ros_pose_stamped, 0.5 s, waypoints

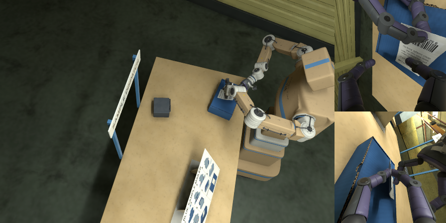R 396 -9 923, 55 80 -24, 51 -9 86, 0, tips 0 -5 145, 0 6 146. L 463 -45 935, 4 -59 -81, -19 79 -58, 64, tips 0 40 141, 0 -40 141. Base. Camera 697 1041 2525, 6 -45 -89, -97 -25 6
right_pose: {position: {x: 0.3961, y: -0.0092, z: 0.9233}, orientation: {x: 0.412, y: 0.672, z: 0.614, w: 0.036}}
right_gripper: {position: 0.0000}
right_thumb: {thumb_x: 0.0000, thumb_y: -0.0045, thumb_z: 0.1446}
right_index: {index_x: 0.0000, index_y: 0.0056, index_z: 0.1456}
left_pose: {position: {x: 0.4633, y: -0.0454, z: 0.9347}, orientation: {x: 0.095, y: -0.946, z: 0.310, w: 0.009}}
left_gripper: {position: 0.0640}
left_thumb: {thumb_x: 0.0000, thumb_y: 0.0405, thumb_z: 0.1407}
left_index: {index_x: 0.0000, index_y: -0.0401, index_z: 0.1414}
base: {forward: 0.0000, left: 0.0000, turn_left: 0.000}

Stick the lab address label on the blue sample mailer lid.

right_pose: {position: {x: 0.3959, y: -0.0087, z: 0.9237}, orientation: {x: 0.412, y: 0.672, z: 0.614, w: 0.036}}
right_thumb: {thumb_x: 0.0000, thumb_y: -0.0081, thumb_z: 0.1448}
right_index: {index_x: 0.0000, index_y: 0.0088, index_z: 0.1458}
left_pose: {position: {x: 0.4600, y: -0.0446, z: 0.9259}, orientation: {x: 0.095, y: -0.946, z: 0.310, w: 0.010}}
left_thumb: {thumb_x: 0.0000, thumb_y: 0.0410, thumb_z: 0.1408}
left_index: {index_x: 0.0000, index_y: -0.0401, index_z: 0.1417}
